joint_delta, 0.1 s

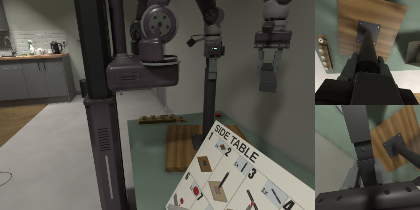R joints 9 13 23 106 0 39 -61, 406 -247 368, -2 1 -100, -78 62 2, 34. L joints -46 16 25 108 0 31 32, 301 -62 333, 0 0 -100, -25 -97 0, 47. Torso joints 716. Base. Camera -65 -804 478, 17 93 -32, 98 -19 -4

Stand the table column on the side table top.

R498498499502497502505490 L499491504508501493195491 B500500500
